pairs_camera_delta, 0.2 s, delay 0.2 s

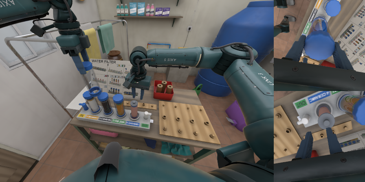R 5 27 478, -1 74 67, -96 -20 21, 30. L -215 -100 381, 0 74 67, -11 -66 74, 57. Base. Head -13 42. Camera 559, 0 -74 -67

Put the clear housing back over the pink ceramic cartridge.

R: position x=+91 y=-16 z=-11 rotation rx=-0.5 ry=+0.0 rz=+0.0 grip=+3 | L: position x=+89 y=-2 z=-10 rotation rx=+0.0 ry=+0.0 rz=+0.1 grip=-10 | base forward=+0 left=+0 turn_left=+0.0
